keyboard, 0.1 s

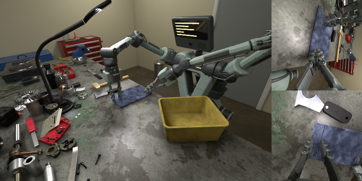R -134 394 629, 0 100 0, 82 0 57, 24. L 39 382 674, -71 65 28, -60 -76 23, 0. Camera 1316, -4 49 87, 100 8 0

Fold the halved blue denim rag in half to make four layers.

R> x13
